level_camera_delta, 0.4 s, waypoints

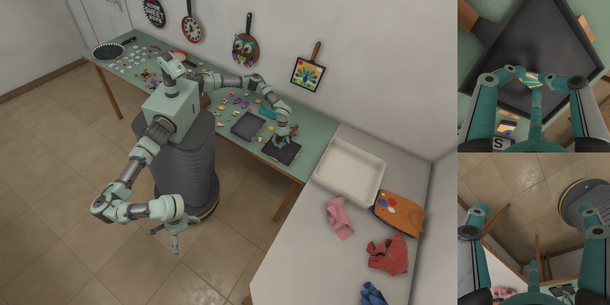R -152 924 288, 0 100 0, 2 0 100, 142, tips 0 -82 147, 71 41 147, -71 41 147. L 392 1099 901, 16 97 -21, 59 -26 -77, 30, tips 0 16 143, 25 -8 146, -25 -8 146. Base. Camera 1128, 4 80 60, 100 -5 0

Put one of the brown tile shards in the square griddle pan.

R500500500i500500500m500500500 L501501499500500500485t500501500i488503495m512503496
